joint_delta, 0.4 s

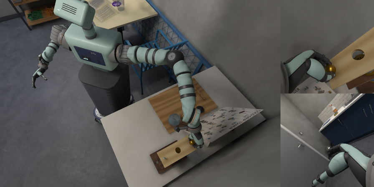R joints -46 36 17 139 68 -17 81, 297 -334 197, 67 73 -10, 69 -67 -28, 81, tips 13 -10 103, 18 89 104, 3 90 105. L joints -18 118 -5 71 114 -53 59, 389 727 301, 0 0 -100, -55 -84 0, 19, tips 13 -22 104, 20 -54 105, 5 -54 105. Torso joints 291. Base. Camera 628 492 1115, -46 -13 -88, -31 95 3

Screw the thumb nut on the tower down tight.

R500500500500500501500500 L720457303459698544049484t502472489i498516494m500510495 B500500500
